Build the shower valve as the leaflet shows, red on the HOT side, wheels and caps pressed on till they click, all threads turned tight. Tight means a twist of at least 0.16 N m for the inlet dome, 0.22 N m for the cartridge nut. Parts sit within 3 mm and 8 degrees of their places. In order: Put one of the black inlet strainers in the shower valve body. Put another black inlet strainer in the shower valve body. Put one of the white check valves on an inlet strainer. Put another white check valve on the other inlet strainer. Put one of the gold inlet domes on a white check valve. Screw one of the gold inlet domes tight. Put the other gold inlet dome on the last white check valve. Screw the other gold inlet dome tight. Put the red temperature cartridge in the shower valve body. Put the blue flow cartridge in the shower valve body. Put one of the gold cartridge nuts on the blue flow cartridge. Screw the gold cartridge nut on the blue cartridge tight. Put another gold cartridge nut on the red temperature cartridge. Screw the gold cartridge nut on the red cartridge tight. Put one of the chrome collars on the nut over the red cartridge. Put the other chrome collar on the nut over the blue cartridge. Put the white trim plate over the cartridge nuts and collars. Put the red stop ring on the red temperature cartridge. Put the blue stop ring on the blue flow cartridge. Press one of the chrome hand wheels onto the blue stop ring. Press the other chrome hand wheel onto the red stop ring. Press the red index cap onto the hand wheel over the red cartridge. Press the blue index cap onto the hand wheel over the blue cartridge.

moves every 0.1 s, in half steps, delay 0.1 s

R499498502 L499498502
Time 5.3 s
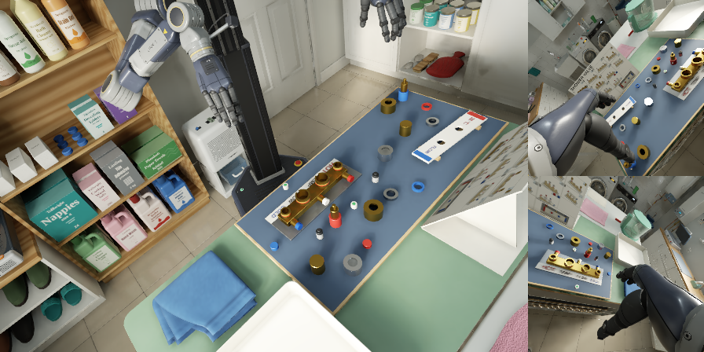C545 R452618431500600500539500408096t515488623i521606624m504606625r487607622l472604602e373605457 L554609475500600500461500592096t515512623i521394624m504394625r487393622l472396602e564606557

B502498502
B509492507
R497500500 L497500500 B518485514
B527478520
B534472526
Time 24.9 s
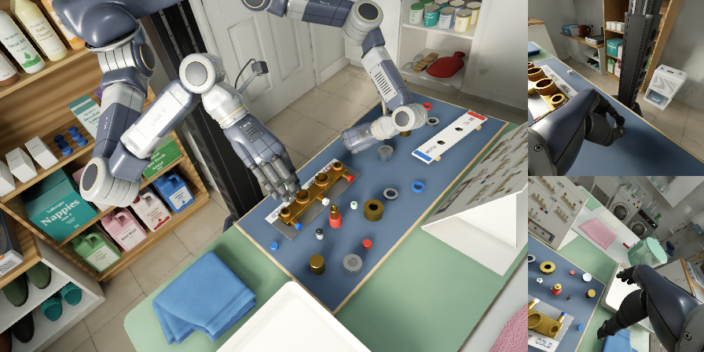C545 R480618365500600500566500425096t515488623i521606624m504606625r487607622l472604602e396605365 L531685454490579561599500516005t516468624i516440626m507455563r490457556l478458551e546607486

hold
Lt500488496
hold
hold
Lt500494499i501506499
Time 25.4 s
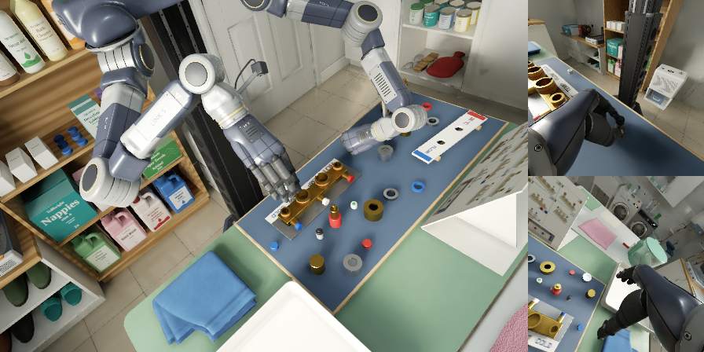C545 R480618365500600500566500425096t515488623i521606624m504606625r487607622l472604602e396605365 L530685454490579561599500516005t517468624i516441626m507455563r490457556l478458551e545608486

Lt501500500i500499500
Lt501501500i500499500
Lt500502500i499497500
Lt500503500i500497500
Lt499508500i499491500m500500502r500501502l500501501
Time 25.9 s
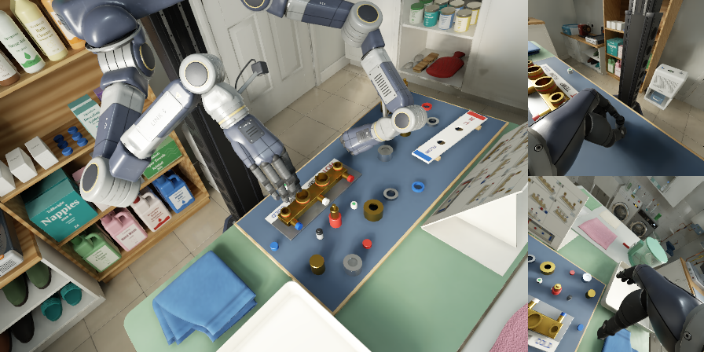C545 R480618365500600500566500425096t515488623i521606624m504606625r487607622l472604602e396605365 L531686454490579561599500516009t517470624i515438626m507455563r490457556l478458551e545608486

Lt499508500i500490500m500503504r500503503l501502505
Lt499506500m500501507r500502506l500501503
Lt499502500m499500506r500501504l501502504
Lm499500506l501502503
Lt499500500m500500505r500500502
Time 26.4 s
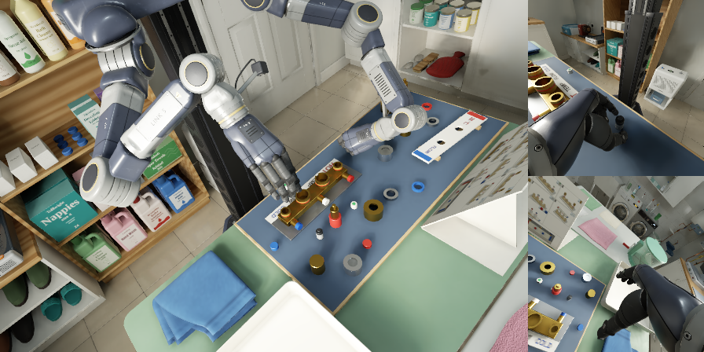C545 R480618365500600500566500425096t515488623i521606624m504606625r487607622l472604602e396605365 L530686454490579561599500516021t516479625i515428626m506457570r490460561l479461556e545608486

Lm500500502r500500502l500500502
Lm500499502r500500502
Lr500500502l500500501
Lr500500502l500500501
Lr500500502
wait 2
L499496498
L499488496
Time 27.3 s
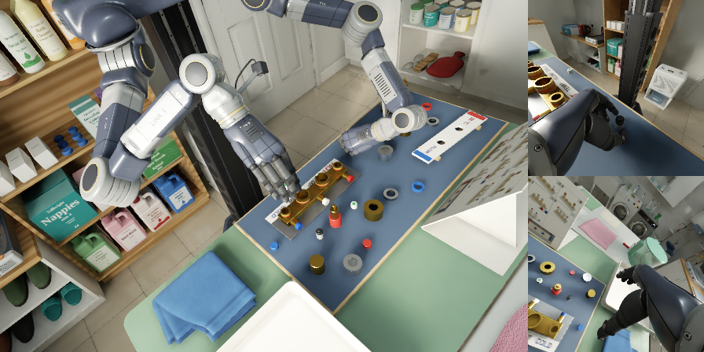C545 R480618365500600500566500425096t515488623i521606624m504606625r487607622l472604602e396605365 L531686454490579561599500516022t515479625i515427626m506456574r490460566l478461559e545608486

L501480490
L502470484
L501464480e506480484
L501464480e505478482
L501468483
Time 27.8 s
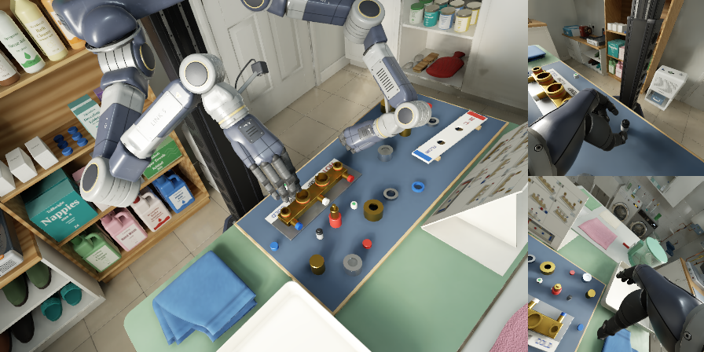C545 R480618365500600500566500425096t515488623i521606624m504606625r487607622l472604602e396605365 L531679449490579561599500516022t515479625i515427626m506456574r490460566l478461559e547605484

L501476487
L501480494498500501500
L498476501496500501500
L497470507483500497500
L497468514461500492500
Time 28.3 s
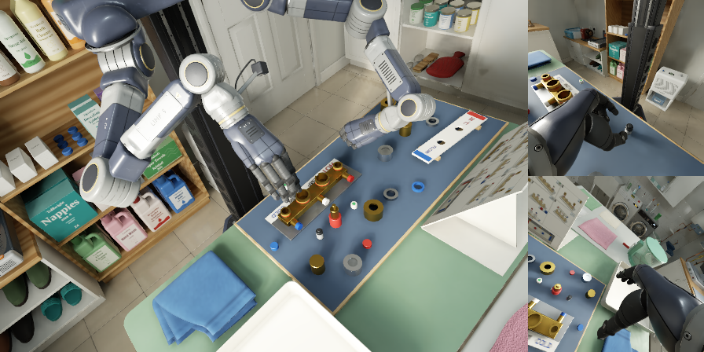C545 R480618365500600500566500425096t515488623i521606624m504606625r487607622l472604602e396605365 L531672447490580559599500516022t515479625i515427626m506456574r490460566l478461559e548601484

L497468521443502490500e522476620
L495468525433502489500e507482640
L493470526437502492500e488496633
L494476523449504496500e477506606
L494486516469504497500
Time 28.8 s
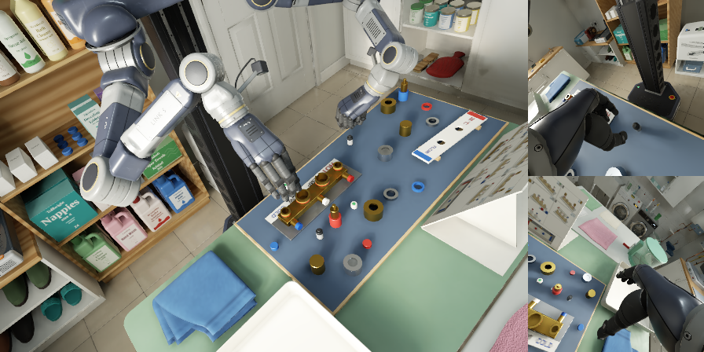C545 R480618365500600500566500425096t515488623i521606624m504606625r487607622l472604602e396604365 L531664451499600509599500514022t515479625i515427626m506456574r490460566l478461559e551597516

L496494505487500499500
hold
hold
hold
hold
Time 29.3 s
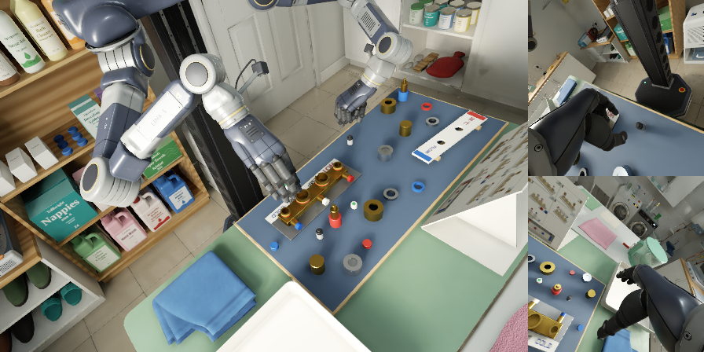C545 R480618365500600500566500425096t515488623i521606624m504606625r487607622l472604602e396605365 L531664451500600500599500514022t515479625i515427626m506456574r490460566l478461559e548598525

hold
L495500503
hold
hold
L498498501
hold
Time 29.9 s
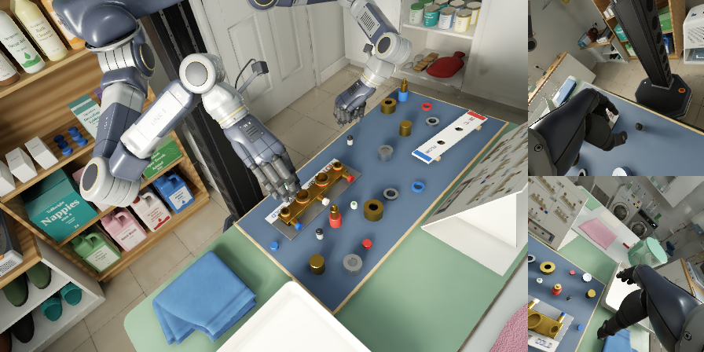C545 R480618365500600500566500425096t515488623i521606624m504606625r487607622l472604602e396605365 L531664452500600500599500514022t515479625i515427626m506456574r490460566l478461559e548598525

hold
Lt500504500i500495500m500500504
Lt500514502i502485502m499497521
Lt500525500i505475500m498475542
Lt500527499i506477499m499451545
Lt500520497i506482497m501443528
Lm502466508
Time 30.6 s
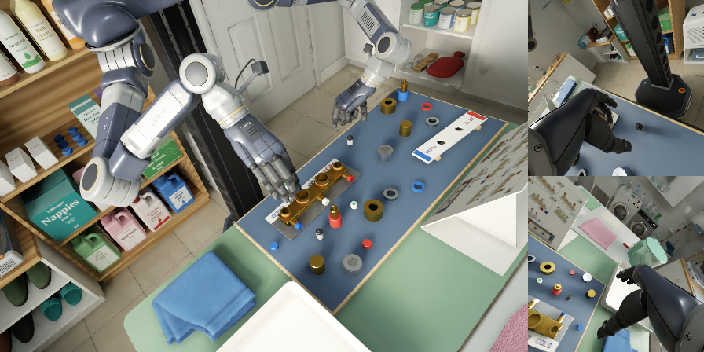C545 R480618365500600500566500425096t515488623i521606624m504606625r487607622l472604602e396605365 L531664452500600500599500514067t515501625i520403627m504434617r490460566l478461559e548598525

Li502496499m501481500
hold
Lm500495500
L499502503t500492501i500504501m500504499
L498516508t500484501i500513501m500512499
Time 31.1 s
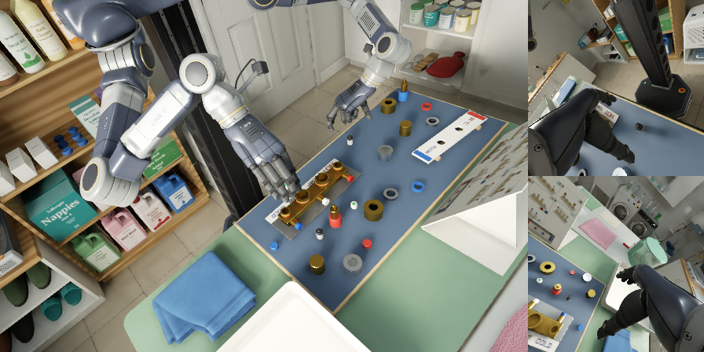C545 R480618365500600500566500425096t515488623i521606624m504606625r487607622l472604602e396605365 L531664452500600500599500514096t515512623i523394624m506394626r490460566l478461559e548598525

L498532516t500485501i500514501m500511500
L499540517t500488500i500511500m500513500
L499538517t500487500i500510500m500512501
L498524511t500486500i500511500m500512500
Lt500487500i500511500m500512500
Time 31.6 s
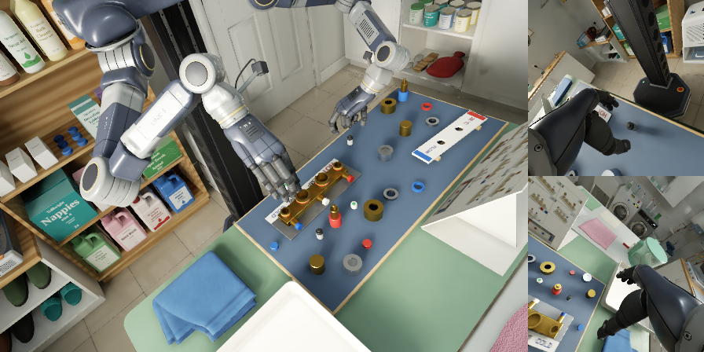C545 R480618365500600500566500425096t515488623i521606624m504606625r487607622l472604602e396605365 L531672455500600500599500514065t515492624i523412626m506411625r490460566l478461559e546602527

Lt500490500i500511500m500512500
L498498501t500491500i500512500m500512500
Lt500500499i500502500m500501500
Lt500494499i500504499m500503499r500500499l501499499
L500498500t500501500r500500501l501500500
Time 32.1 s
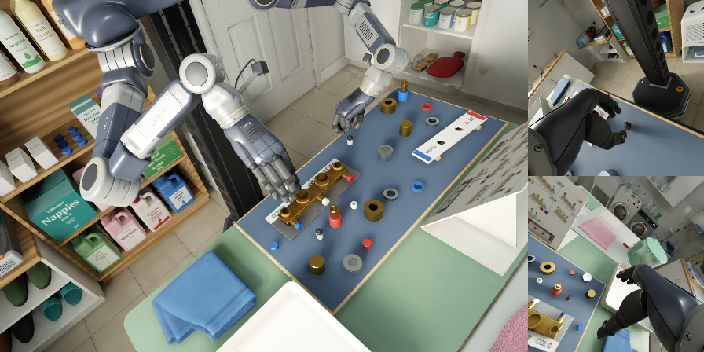C545 R480618365500600500566500425096t515488623i521606624m504606625r487607622l472604602e396605365 L531673455500600500599500513033t515476624i523429626m506428626r490460566l478461559e545602528

Lt500496499i500505499m500505499r500500499
Lt501494499i500505499m500505499r500500497l500500498
Lt500501500i500498500m500499500r499500500l500500501
Lt500498500i500499500m501500500r500500501l500500501
Lt500502501i500500501m500500501r500500502
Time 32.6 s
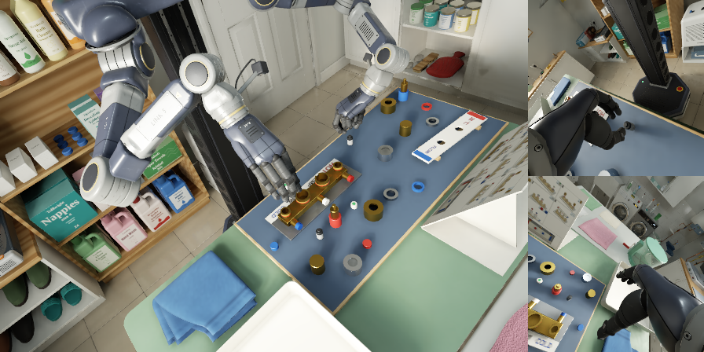C545 R480618365500600500566500425096t515488623i521606624m504606625r487607622l472604602e396605365 L531673455500600500599500513024t515472623i523433624m506432624r490460564l479461558e545602527

L498504501t500499500i500501500m500501500
L496512501t500494499i500503500m500503500r500500498l500499498e503500493
L496524501t500499500i501500500m501500500r500500501l500499500
L497534499t500496500i500501500m500502500r500500499l500500499
L496536501500502500500t500505501i500499500m500499500r500500501l500500501
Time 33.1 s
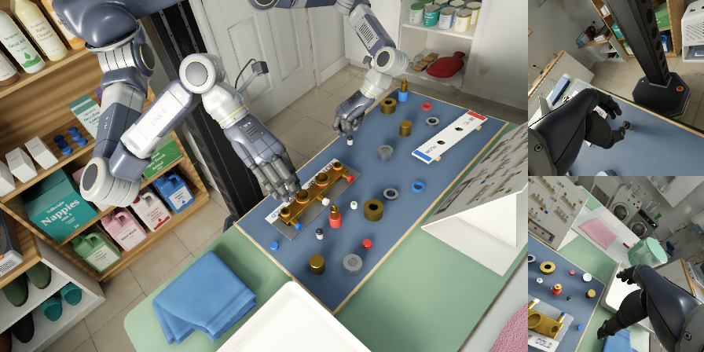C545 R480618365500600500566500425096t515488623i521606624m504606625r487607622l472604602e396605365 L531676455500600500599500514022t515470623i524433625m506433625r490460565l479460558e545603527

L498528501t500504501m500500501
L498516501
L498506501
hold
hold
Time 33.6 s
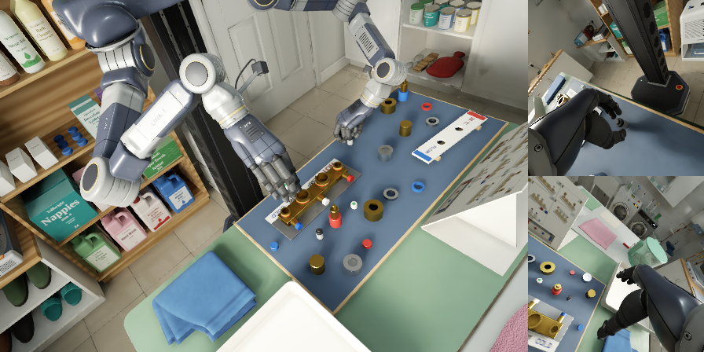C545 R480618365500600500566500425096t515488623i521606624m504606625r487607622l472604602e396605365 L531682455500600500599500513027t515474625i524432625m507432626r490460566l478460559e544607525

Lt500495500i500502501m500505500
Lt500494500i500503501m500506500
L498498501499498498500t500494500i500504501m500506500
Lt500495500i500506500m500506500
Lt500495500i500507500m500506500
Lt500500499i500507499m500504499
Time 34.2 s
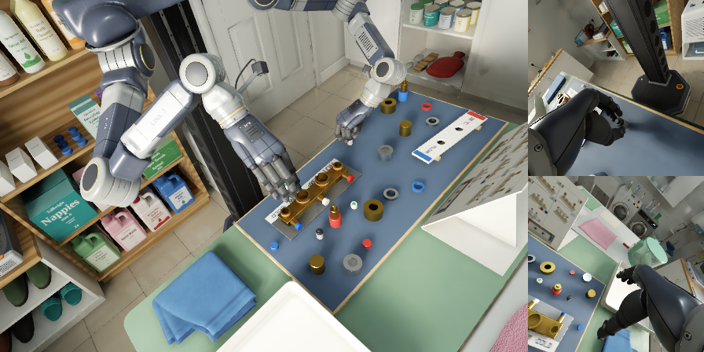C545 R480618365500600500566500425096t515488623i521606624m504606625r487607622l472604602e396605365 L531682455500600500599500514015t515468625i524436626m507439626r490460566l478460559e544607526

L498500501t500500499i500507499m500501499
L498498501500498500500t500493498i500503499m499504498
L498490501t501486497i499503499m499505498r500500498l501500498
L496480498500500500500t501485496m499506498r500500497
L490472485i499505498l501500497
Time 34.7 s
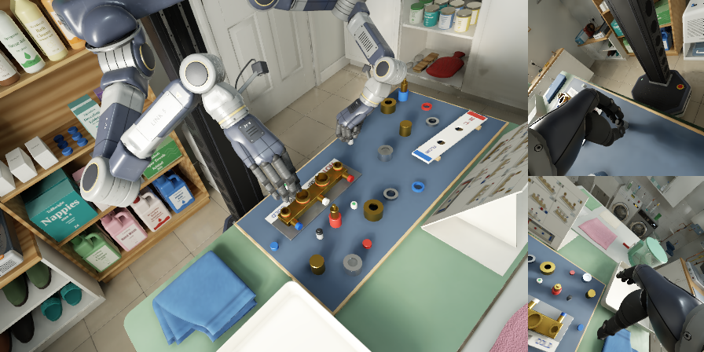C545 R480618365500600500566500425096t515488623i521606624m504606625r487607622l472604602e396605365 L531681455500600500599500515010t515467624i524441626m506442625r490460566l479460559e544606526

L482464466t501489497i499507498r500500497e517484472
L473458446r500500497l500500498e522484454
L467456428r500500497l500500498e521488438
L462456422500502500500e519490427
L462458422r500500497l500499498e515490425
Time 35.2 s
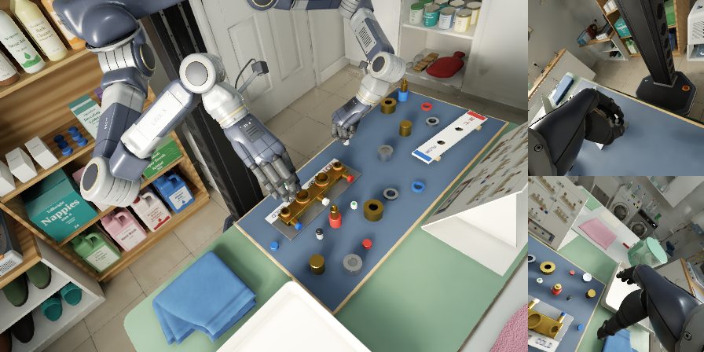C545 R480618365500600500566500425096t515488623i521606624m504606625r487607622l472604602e396605365 L526672443500600500599500514009t515466624i525441626m506442626r490460561l479460555e548603517

L463464426e511492426
L467470433e505492432
L475488452r500499498l500499498e501498447
L486502471
L492506488
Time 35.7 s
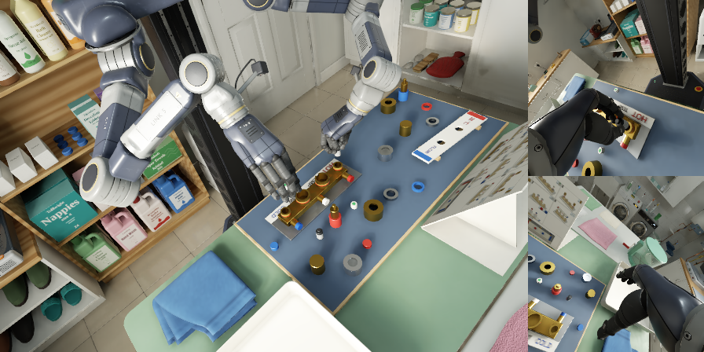C545 R480618365500600500566500425096t515488623i521606624m504606625r487607622l472604602e396604365 L517663424500600500599500513009t515466624i525441626m506442626r490460558l478459553e551600499

Li498507497r499499499
hold
hold
L499506503r500498499
L501516502
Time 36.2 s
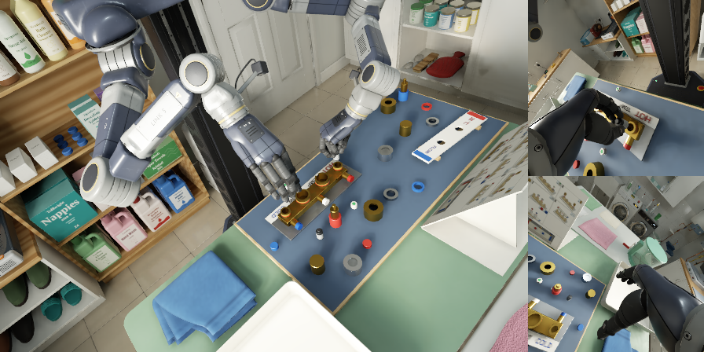C545 R480618365500600500566500425096t515488623i521606624m504606625r487607622l472604602e396605365 L516664423500600500599500513009t515466625i524441625m506443626r490458556l478458551e550601498

L501524502
L499526503
L499522503
L498514501
L498506501
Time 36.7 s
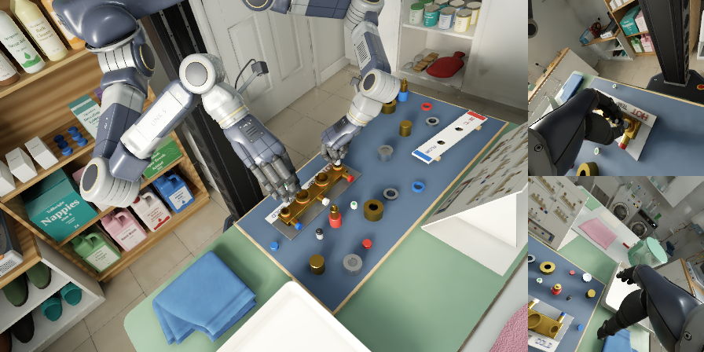C545 R480618365500600500566500425096t515488623i521606624m504606625r487607622l472604602e396605365 L516670423500600500599500513009t515466625i524441625m506443626r490457556l478458551e549604497

hold
Lt502486496i498507498
Lt502485495i498508497m501506497
Lt502484495
L500500500
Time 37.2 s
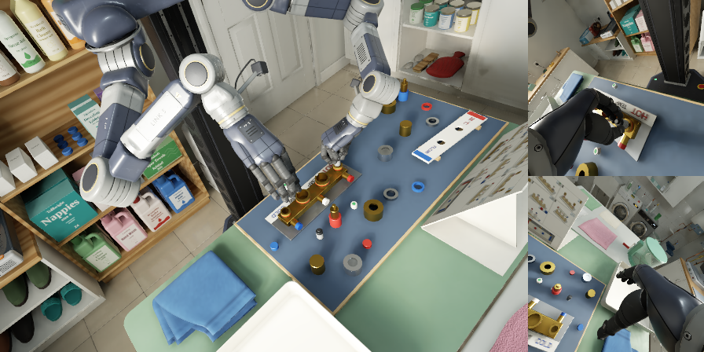C545 R480618365500600500566500425096t515488623i521606624m504606625r487607622l472604602e396605365 L516671423500600500599500513009t515466624i524441625m506443626r490457556l478458551e549605497

L502498499
hold
L502498503t501489497i499507498m499505499
L501498504
L499500506m500505498
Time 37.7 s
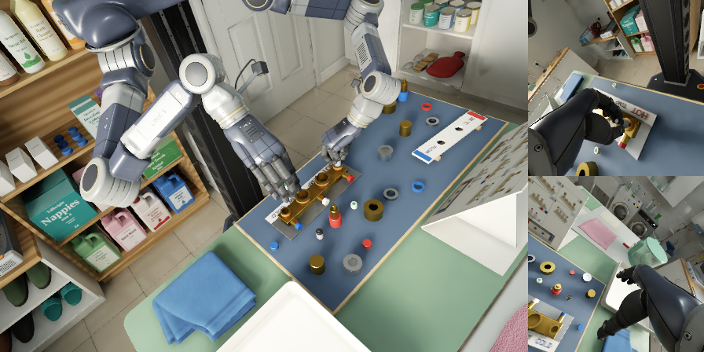C545 R480618365500600500566500425096t515488623i521606624m504606625r487607622l472604602e396605365 L517671423500600500599500513009t515466624i524441625m507442626r490457556l478458551e549605497

L497500507i498507498
L494500506
L494500502t501488496
L494500499t501487496
L495500496t502485495i498508497m499506497
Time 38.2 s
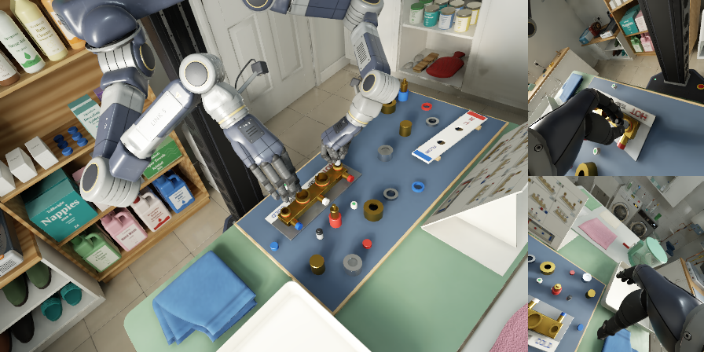C545 R480618365500600500566500425096t515488623i521606624m504606625r487607622l472604602e396605365 L516671423500600500599500513010t515466625i524441626m507442626r490457556l478458551e549605498

Lt502484495i498509497
L499500498
L502500499t502489497i499507498m500504499
L501500502
L501502504m500505498e502494499
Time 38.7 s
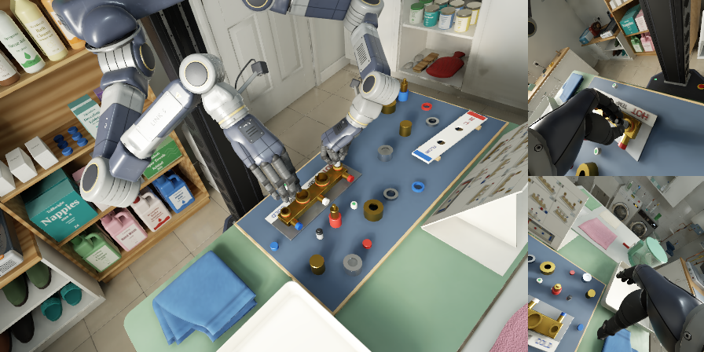C545 R480618365500600500566500425096t515488623i521606624m504606625r487607622l472604602e396605365 L516671422500600500599500513009t515466624i524441626m506442626r490457556l478458551e549605497

L499502506
hold
hold
hold
L498506501
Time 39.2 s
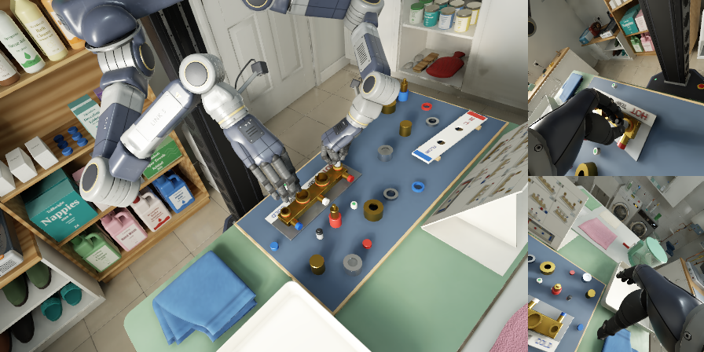C545 R480618365500600500566500425096t515488623i521606624m504606625r487607622l472604602e396605365 L516671423500600500599500513009t515466625i524441626m506442626r490457556l478458551e549604497

L499512503
L498516504
L497516502
L498510501
hold
